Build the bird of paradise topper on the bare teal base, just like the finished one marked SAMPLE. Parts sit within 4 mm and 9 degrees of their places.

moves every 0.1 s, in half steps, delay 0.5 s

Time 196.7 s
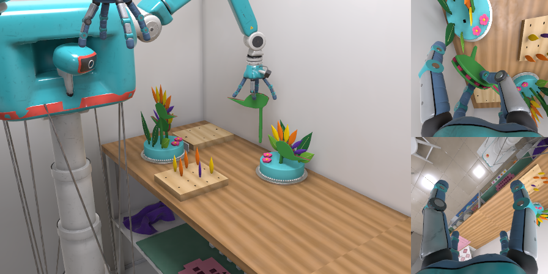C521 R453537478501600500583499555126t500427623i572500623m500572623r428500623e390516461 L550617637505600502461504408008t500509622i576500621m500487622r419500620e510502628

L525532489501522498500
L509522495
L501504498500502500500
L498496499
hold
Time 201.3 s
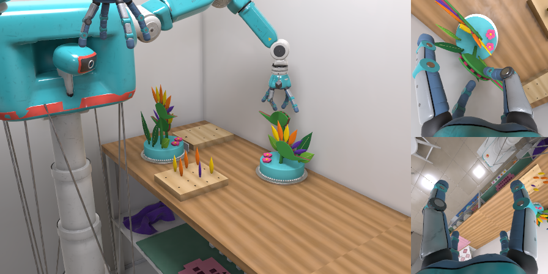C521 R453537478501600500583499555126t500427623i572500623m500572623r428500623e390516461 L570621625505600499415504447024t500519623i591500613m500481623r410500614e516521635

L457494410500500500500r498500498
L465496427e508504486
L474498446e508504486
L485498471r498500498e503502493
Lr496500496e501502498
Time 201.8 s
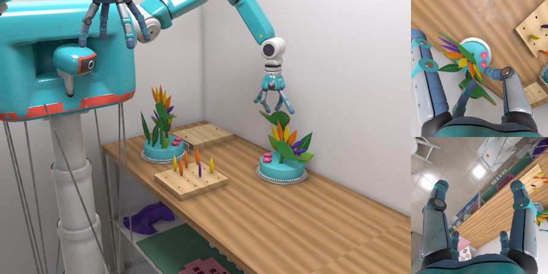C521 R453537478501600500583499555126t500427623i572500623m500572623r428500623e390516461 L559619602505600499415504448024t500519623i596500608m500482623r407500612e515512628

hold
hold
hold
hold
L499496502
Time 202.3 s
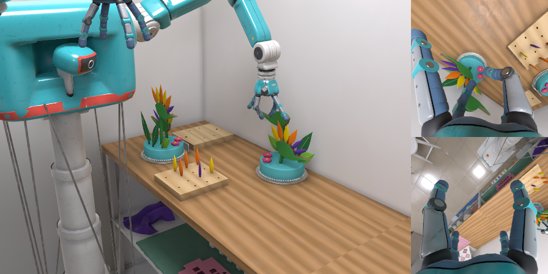C521 R453538478501600500583499555126t500427623i572500623m500572623r428500623e390516461 L552619587505600499415504448024t500519623i596500609m500482623r409500613e517512625

L501496503
hold
hold
hold
B496500500
B484500500
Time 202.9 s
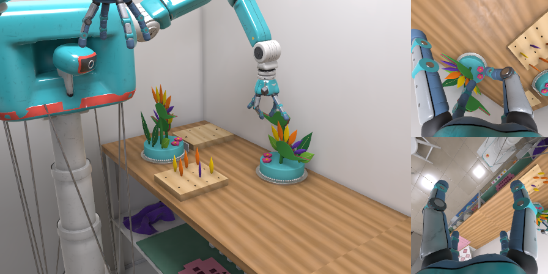C521 R453537478501600500583499555126t500427623i572500623m500572623r428500623e390516461 L552618587504600499415503448024t500519623i596500609m500482623r408500612e517512625

B469500500
B457500499
B451500499
B451500499
B459500498
B472500498
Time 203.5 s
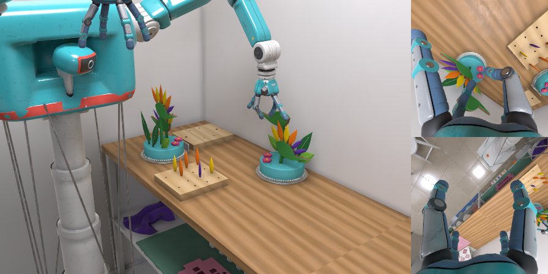C521 R452538479500600501583499555126t500427623i572500623m500572623r428500623e388516464 L551619589504600500415503448024t500519623i596500609m500482623r408500612e515512627

hold
hold
hold
hold
hold
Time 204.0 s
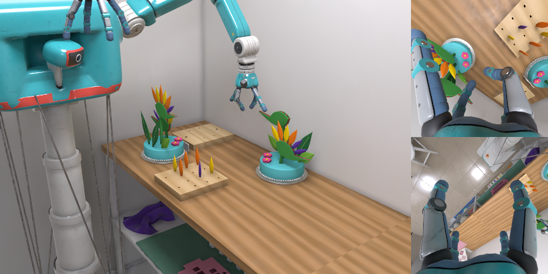C521 R437537501501600500583499555126t500427623i572500623m500572623r428500623e375516483 L537618611505600499415503448024t500519623i596500609m500482623r408500612e502512647

hold
hold
hold
hold
L494498504499498502500
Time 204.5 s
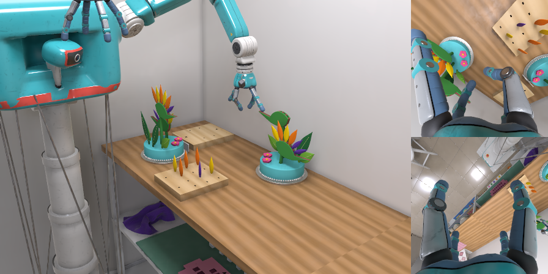C521 R436538502500600500584499555126t500427623i572500623m500572623r428500623e373516486 L536619611504600499414503448024t500519623i596500609m500482623r408500612e501512649

L481500507502496505500e499508513
L468504507504494511500e499520526
L455506506504492515500e498526532
L444508503505490518500e498538539
L433512498509490519500e501552542
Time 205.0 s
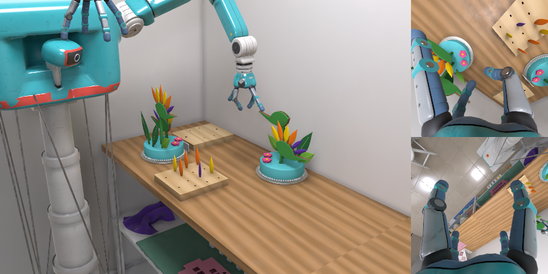C521 R436537502501600500584499555126t500427623i572500623m500572623r428500623e373516486 L536619611504600499414503448024t500519623i596500609m500482623r408500612e501512649

L425512490511494520500e502564538
L425512481511496518500e506576531
L427510473513500515500
L432506465514504508500
L439500459514506504500
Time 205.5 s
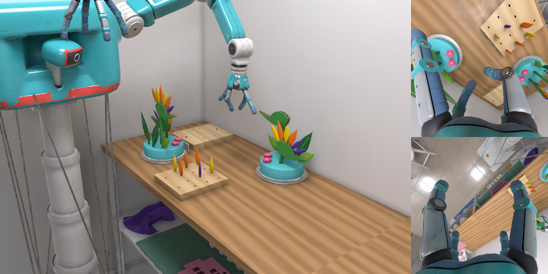C521 R436537502501600500584499555126t500427623i572500623m500572623r428500623e373516486 L527620613494600502418496443024t500519623i596500609m500482623r408500612e500517656

L448494459511508501500
L458492461508508497500e512566475
L469490466507506494500e510558474
L479490473505506494500e508542477
L488492483
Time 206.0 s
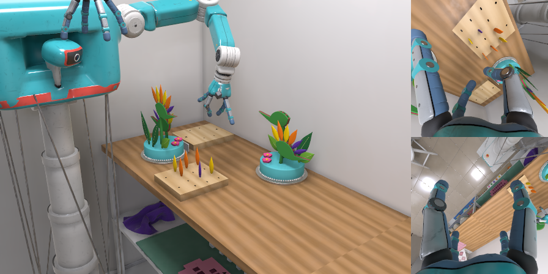C521 R436537503501600500583499555126t500427623i572500623m500572623r428500623e373516486 L507623607480597513420492440024t500519623i596500609m500482623r408500612e502538662

L494496493501502498500
hold
hold
hold
hold
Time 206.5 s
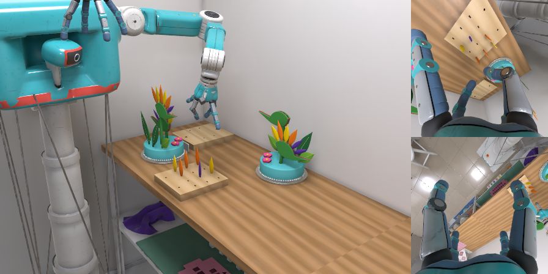C521 R436537503501600500584499555126t500427623i572500623m500572623r428500623e373516486 L498622598485596522417500445024t500519623i596500609m500482623r408500612e505553656

hold
L497498501
hold
hold
L499500502
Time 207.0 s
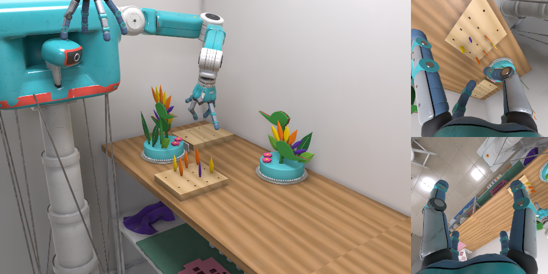C521 R436537503501600500583499555126t500427623i572500623m500572623r428500623e373516486 L497622597486596522416500446024t500519623i596500609m500482623r408500612e506555655

L499518502
L498542504
L498566504
L499582502
L497590501
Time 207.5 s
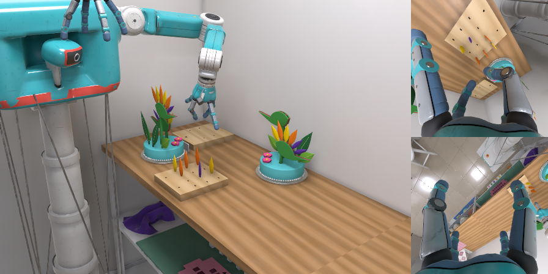C521 R436537503501600500583499555126t500427623i572500623m500572623r428500623e373516486 L497622597486596522416500445024t500519623i596500609m500482623r408500612e506555655

L497590501
L497588501
L497584503
L498568504
L499546502
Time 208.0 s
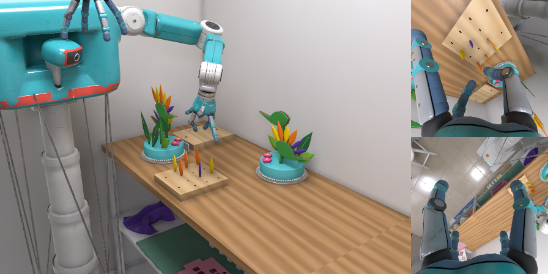C521 R436537503501600500583499555126t500427623i572500623m500572623r428500623e373516486 L497635597486596522416500446024t500519623i596500609m500482623r408500612e504564654

L500522500
L498506499
hold
hold
hold
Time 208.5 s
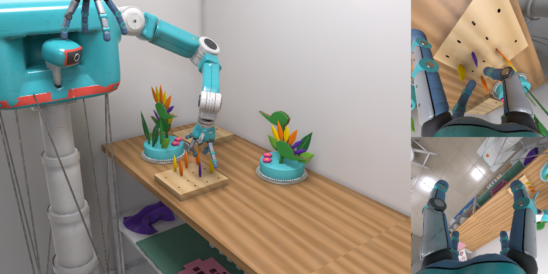C521 R436537503501600500583499555126t500427623i572500623m500572623r428500623e373516486 L497658597486596522416500446024t500519623i596500609m500482623r408500612e500578651

hold
hold
L498514504t500496500m500504500
L498530504498500499500
L497532503t500496500
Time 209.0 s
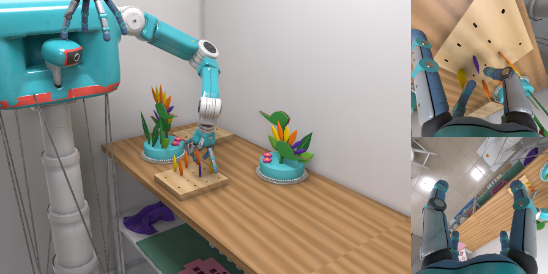C521 R436537503501600500583499555126t500427623i572500623m500572623r428500623e373516486 L497662597486597522416500446024t500519623i596500609m500482623r408500612e499580650

L497522501498500499500t500495500m500504500e488518501
L497510501m500504500
L499502502t500495500m500504500
Lt500495500m500504500
Lt500495500m500504500
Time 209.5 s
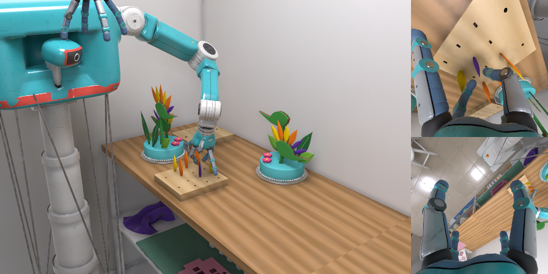C521 R436537503501600500583499555126t500427623i572500623m500572623r428500623e373516486 L497665597486597522416500446019t500516623i596500609m500484623r408500612e498581650

Lt500495500m500504500
Lt500495500m500505500
Lt500499500m500503500
L500496500t500495496i499500501m500509494r497500497
L500484500t500488492i497500503m500518488r499500499
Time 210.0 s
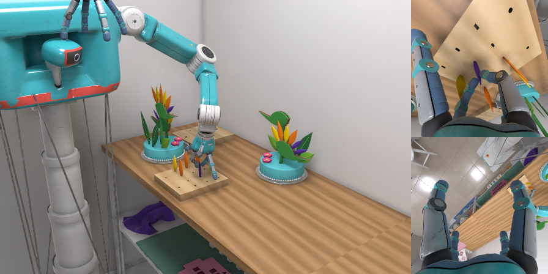C521 R436537503501600500583499555126t500427623i572500623m500572623r428500623e373516486 L496668597486597521416500446007t500509623i596500609m500489623r408500612e497584650

L499470502t500483488i494500505m500523483r502500502
L499458502t500484489i494500505m500521484r504500503
L499456502i494500504m500522484r504500503
L499470502i495500504r504500503
Li494500504r504500502
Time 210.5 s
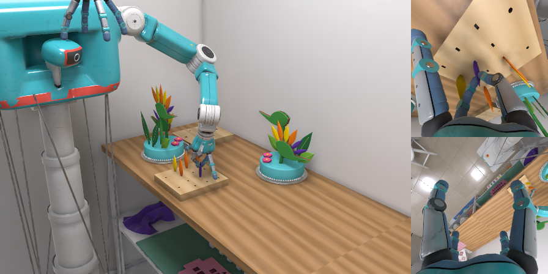C521 R436537503501600500583499555126t500427623i572500623m500572623r428500623e373516486 L496668597486597521416500446000t500506624i596500609m500492624r408500612e497584650

Li494500504r502500501
Li496500503r502500501
Li496500502r504500502
hold
Li499500500r505500503
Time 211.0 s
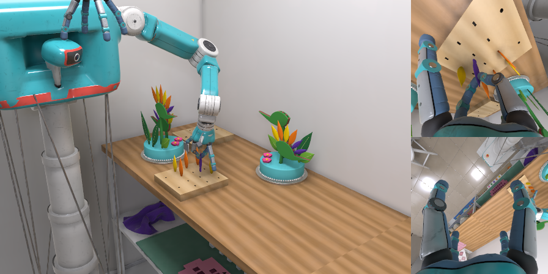C521 R436537503501600500583499555126t500427623i572500623m500572623r428500623e373516486 L496660597487597521416500446000t500504622i588500615m500493622r413500616e499579652

Li498500501r505500502
L498494499i496500502r504500502
L500470500498500499500
L506442501r502500501
L522422501495500496500
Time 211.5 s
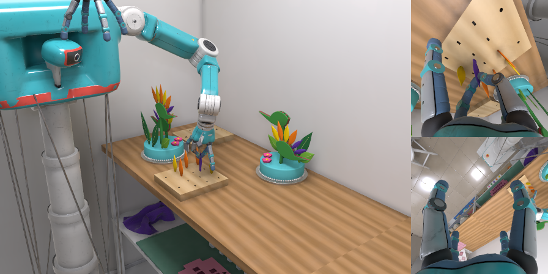C521 R436537503501600500583499555126t500427623i572500623m500572623r428500623e373516486 L496660597486597521416500446000t500504622i581500619m500493622r418500619e499579652

L541412501490500493500
L565420503485500489500
L584436503480500486500
L596454502479500484500
L601464504477498483500i498500500m500521485
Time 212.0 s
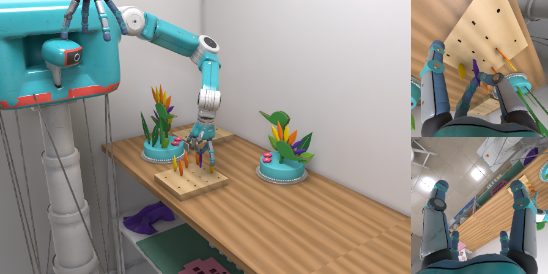C521 R436537503501600500583499555126t500427623i572500623m500572623r428500623e373516486 L497654597487597520416500446000t500504622i578500621m500493622r423500621e500575653

L601468511475498482500
L600466521474500479500
L594464539472500479500e481440531
L584462552472498479500e478424529
L560468552478498481500e483416514
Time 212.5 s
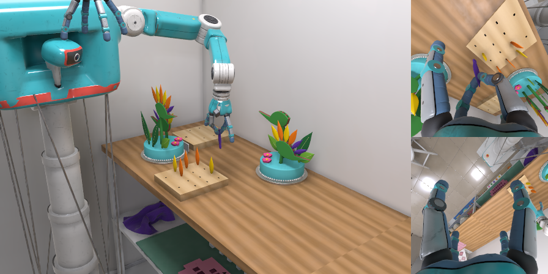C521 R436537503501600500583499555126t500427623i572500623m500572623r428500623e373516486 L515636597497600506416501446000t500504622i577500621m500493622r424500622e503556660

L537476543485500484500e485438509
L526482540490500489500e481480522
L522484543489500491500e468516547
L522480558485500489500e446552574
L521476584480498486500e419584595
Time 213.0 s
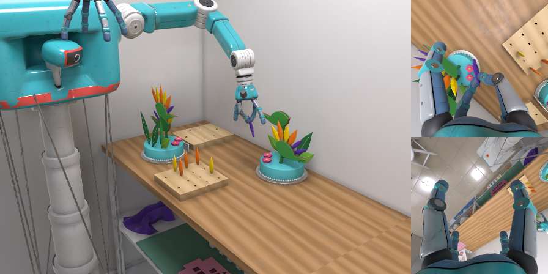C521 R436537503501600500584499555126t500427623i572500623m500572623r428500623e373516486 L541627603515597482417502445000t500504622i575500621m500493622r424500622e500539667

L519472603477498483500e399606592
L516470610477500483500e400600569
L514480605477500483500e414582544
L513502596479500484500
L512524576484500486500
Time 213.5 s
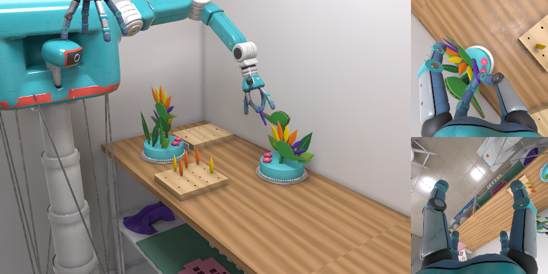C521 R436538502501600500583499555126t500427623i572500623m500572623r428500623e373516486 L550622614525592469416504445000t500504622i575500621m500493622r424500622e492537676

L506542540491500491500
L500542513
L499522502
hold
hold
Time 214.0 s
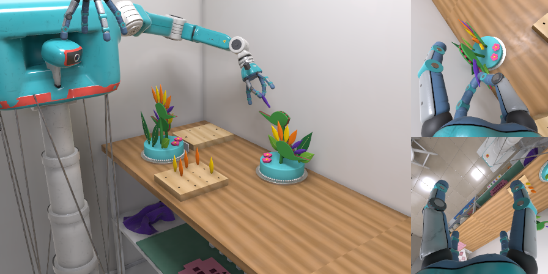C521 R436537503501600500583499555126t500427623i572500623m500572623r428500623e373516486 L555616641538578451418504443000t500504622i575500621m500493622r424500622e468561693

hold
hold
hold
hold
hold
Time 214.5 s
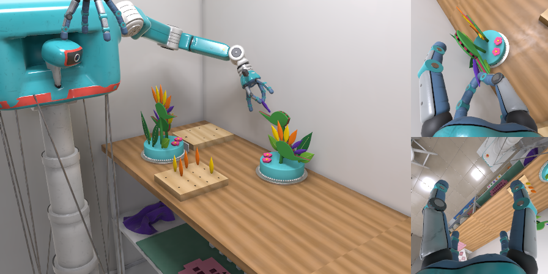C521 R436537503501600500583499555126t500427623i572500623m500572623r428500623e373516486 L557624646541575448418505443000t500504622i575500621m500493622r424500622e465569692

L504502495498502499500
L508506488497504501500
L509508489
L509508489
L509510489
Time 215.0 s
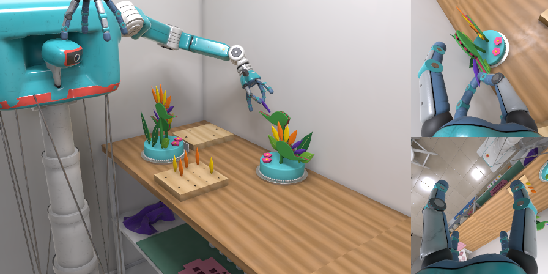C521 R436537503501600500583499555126t500427623i572500623m500572623r428500623e373516486 L557624646541575448418505443000t500504622i575500621m500493622r424500622e465568692

L508510488
L506504492
L502500496
hold
L497498501
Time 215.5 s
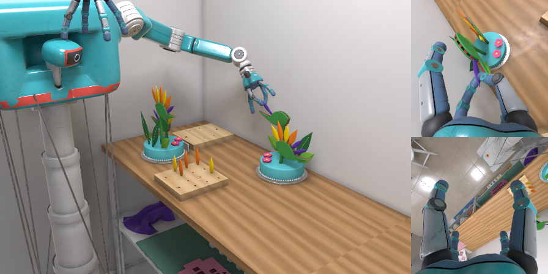C521 R436537503501600500583499555126t500427623i572500623m500572623r428500623e373516486 L559626644540574446417504445000t500504622i575500621m500493622r424500622e468570690

hold
hold
hold
hold
hold
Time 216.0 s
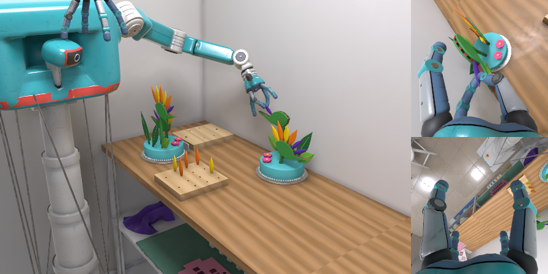C521 R436537503501600500583499555126t500427623i572500623m500572623r428500623e373516486 L560627642540574446417504445000t500504622i575500621m500493622r424500622e469571688

hold
hold
L500498500t500492495m500511493
Lt500501500m500501500
L500500500t500502500m500499500
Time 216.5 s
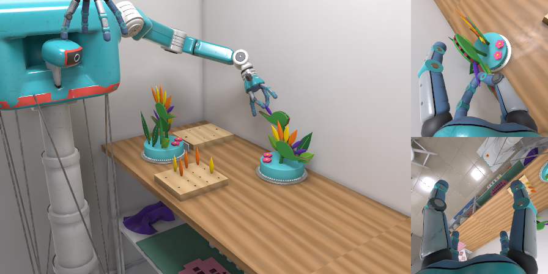C521 R436537503501600500583499555126t500427623i572500623m500572623r428500623e373516486 L560627642540574446417505445000t500504622i575500621m500493622r424500622e469571688

Lt500502500m500498500
L499498502t500503499m500496499
L498494505t500509500i506500497m500491500r494500497
L488482517t500511500i510500495m500490500r488500493
L478470523i515500492m500493501
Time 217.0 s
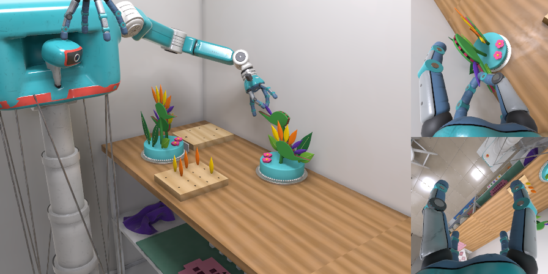C521 R436537503501600500583499555126t500427623i572500623m500572623r428500623e373516486 L560627642540574446417504445000t500505623i575500621m500492622r424500622e469572688

L471462506505500502500r489500493
L466462478514500508500i511500492r490500493
L453480444522500514500r492500494e513444510
L439502422527500519500i505500496r494500495e516474499
L433512417530498520500e530486487
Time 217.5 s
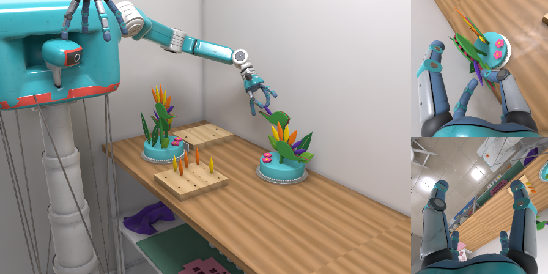C521 R436537503501600500583499555126t500427623i572500623m500572623r428500623e373516486 L559626643540574446417505445016t500514623i580500619m500485622r420500620e468571689

L433512417530498520500e548480478
L429516419529498522500
L426522422529498522500
L422528429529498522500
L417532436529500522500
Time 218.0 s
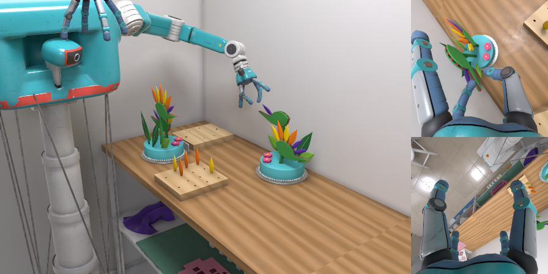C521 R436537503501600500583499555126t500427623i572500623m500572623r428500623e373516486 L547621634532585458416505445023t500519623i595500610m500482623r406500610e468560693

L413538445529500522500e561516438
L411542455528500521500
L407546464528500521500
L406550470527500519500
L405552472527500519500
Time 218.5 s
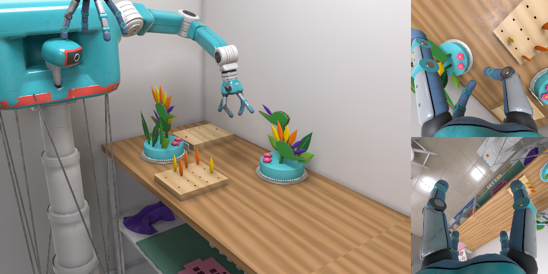C521 R436537503501600500583499555126t500427623i572500623m500572623r428500623e373516486 L526628614515598485416505445023t500519623i596500609m500482623r404500609e484554683

L404552474526500521500
L408552476526500521500
L415552479525500518500
L440552486517500512500
L468548494508500506500
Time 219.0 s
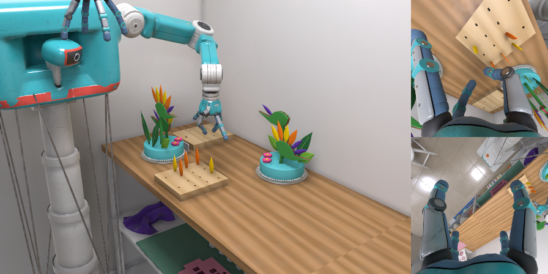C521 R436537503501600500583499555126t500427623i572500623m500572623r428500623e373516486 L502640604497599512416504446023t500519623i596500609m500482623r404500609e496566667

L487528499
L496508500
hold
hold
hold
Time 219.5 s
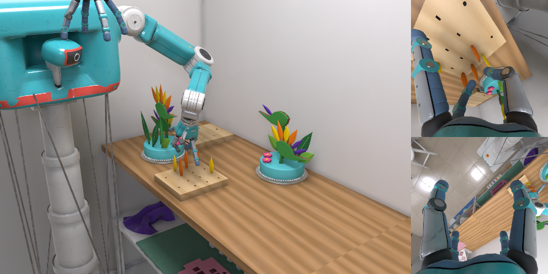C521 R436537502501600500583499555126t500427623i572500623m500572623r428500623e373516486 L480655599482593533416503446023t500519623i596500609m500482623r404500609e494588651

hold
hold
L499514502t500496500m500504500
L499530502497498501500
L500532500m500505500
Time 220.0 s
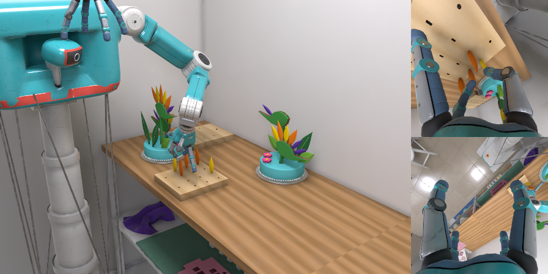C521 R436537503501600500583499555126t500427623i572500623m500572623r428500623e373516486 L479659599481592535416503446023t500519623i596500609m500482623r404500609e493590650

L500524500t500496500m500505500e489516499
L500512500t500496501m500505500
Lm500505500
Lt500496500m500505500
Lt500495500m500505500
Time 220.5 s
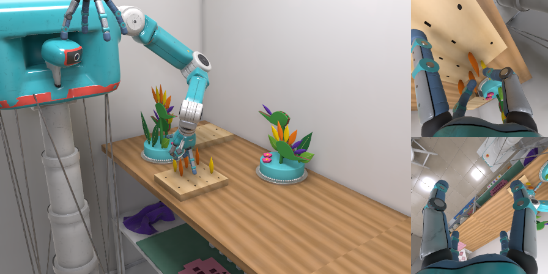C521 R436537503501600500583499555126t500427623i572500623m500572623r428500623e373516486 L479662599481592534416503445019t500516623i596500609m500484623r404500609e492591649

Lt500495500m500505500
Lt500495500m500505500
Lt500497498m500505497
L499496502t500491494i498500501m500514491r503500503
L499484502t500486490i496500504m500522484r505500504
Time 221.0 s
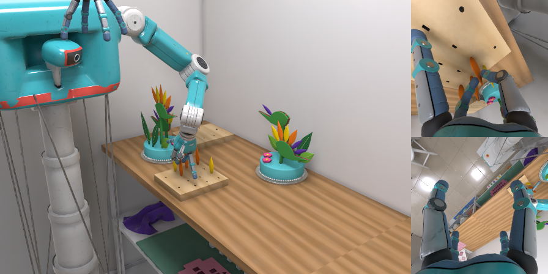C521 R436537503501600500583499555126t500427623i572500623m500572623r428500623e373516486 L479666599481592533416502445007t500511623i596500609m500491623r404500609e490593649

L499468502t500484489i495500504m500523482r505500504
L500458500i495500504m500523483r505500504
L498458499i495500504r505500504
L497472501i495500504r505500504
L499488502i494500504r506500504
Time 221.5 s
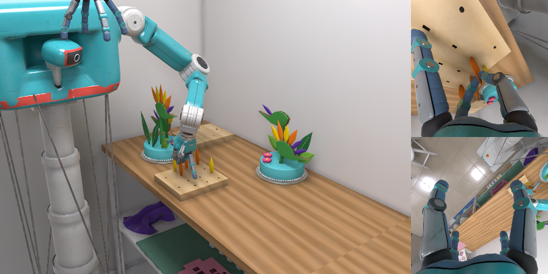C521 R436537503501600500583499555126t500427623i572500623m500572623r428500623e373516486 L479665598481592533416502445000t500507623i595500609m500494623r404500609e490593649

hold
Lr504500503
Li496500502r504500503
Li495500503
Lr499500500
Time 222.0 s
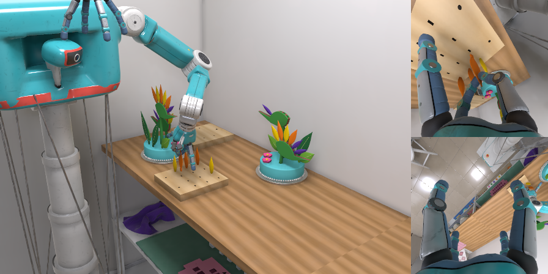C521 R436537503501600500583499555126t500427623i572500623m500572623r428500623e373516486 L479657598481592533416502445000t500506622i589500615m500495623r412500615e493589651

Li496500502
L503496503498500499500
L521484512495500498500
L544472524492500494500i498500501
L564460538489500491500
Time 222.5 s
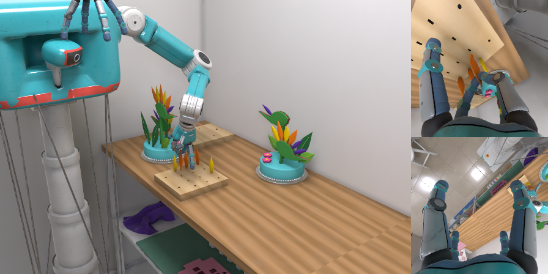C521 R436537503501600500583499555126t500427623i572500623m500572623r428500623e373516486 L479657599481592533416502445000t500506622i582500619m500495623r418500619e493589651

L576454546485500489500e510422560
L581450548483500488500e506412560
L585448550483500488500e502404554
L585446550483500488500e498400548
L585448550483500488500
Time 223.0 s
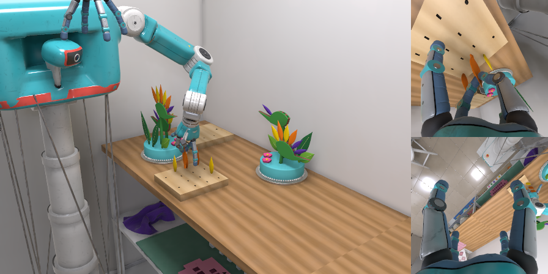C521 R436537503501600500583499555126t500427623i572500623m500572623r428500623e373516486 L484654601483594530416502445000t500506622i577500621m500495623r417500619e494585654

L585448550484500486500
L585446550486500487500
L582448551486500487500e473448531
L582448551483500488500e463480538
L582450553483500488500e465502539
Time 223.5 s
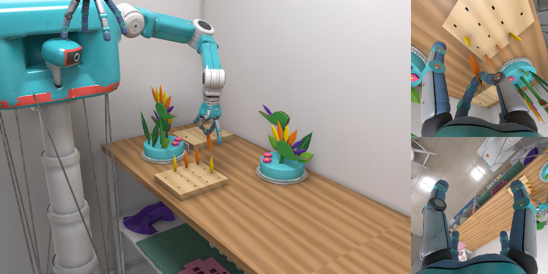C521 R436537503501600500583499555126t500427623i572500623m500572623r428500623e373516486 L505641613493598516416503445000t500506622i576500622m500495623r417500619e496560670

L582450553483500488500
L581448550485500489500
L581450548485502489500
L580450547486502487500
L574458545485500489500
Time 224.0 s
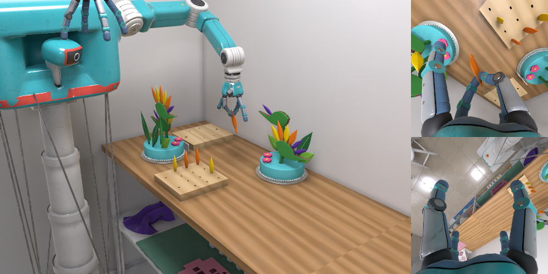C521 R436537503501600500583499555126t500427623i572500623m500572623r428500623e373516486 L528628625503600501416504446000t500506622i576500622m500495623r417500619e490542679

L555486534489500491500
L535512520494502495500
L516514509497500497500
L504504502
hold
